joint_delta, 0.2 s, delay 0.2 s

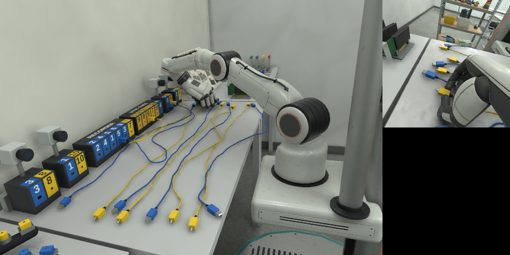R joints 35 61 39 -84 136 111, 516 -510 -2, -7 -37 -93, -98 18 0, 1, tips 24 49 154, 26 82 156, 9 61 103, -14 57 92, -30 55 83. Torso joints 344. Base. Camera 86 826 429, 35 -87 -36, -94 -34 -8

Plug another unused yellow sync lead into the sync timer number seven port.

R500500500500500500499t500504499i500497499m500500492r500500494l501501494 B500500500
